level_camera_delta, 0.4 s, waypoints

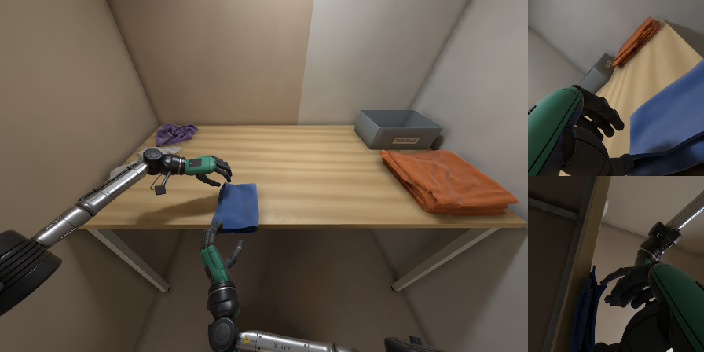R -103 476 267, 34 22 91, -87 -30 40, 58, tips 15 10 124, 21 83 125, 4 83 126, -13 84 122, -28 86 109. L -149 435 464, 46 86 23, -86 49 -11, 30, tips 15 -24 124, 21 -69 126, 4 -69 125, -13 -69 122, -28 -72 109. Base. Head 0 34. Camera 507, 0 66 75, 100 0 0

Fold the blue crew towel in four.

R509509499500504550499t500500500i500500500m500500500r500499500l500500500 L521483498497497518501t500500500i500500500m500500500r500500500l500500500 B500500500 E500500
